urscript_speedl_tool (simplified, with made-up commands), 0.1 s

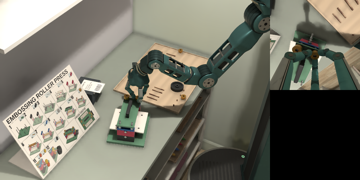R 27 1169 1322, 0 100 0, 95 0 -32, 19, tips 0 -18 151, 16 9 151, -15 9 151. Base. Camera 1303, 1 65 76, 100 -1 0

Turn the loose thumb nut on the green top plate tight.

speedl(in_tool([0.000, 0.000, 0.000, 0.00, -0.01, 0.33]), a=5)
rq_move(248)
set_thumb([0.000, 0.014, -0.010])
set_index([-0.015, -0.005, -0.015])
set_middle([0.020, -0.010, -0.015])
set_base([0.000, 0.000, 0.00])
